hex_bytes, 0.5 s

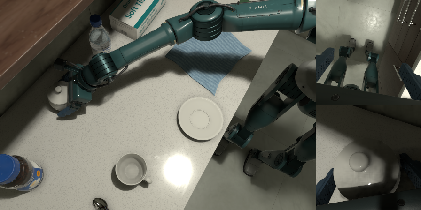R -245 703 312, -69 71 -13, -15 3 99, 102. L 450 484 2, 0 100 0, -85 0 53, 110. Camera 737, 7 92 39, 100 -8 0

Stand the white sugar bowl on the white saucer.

7F580280B7F68027F66C2800800800800800800000
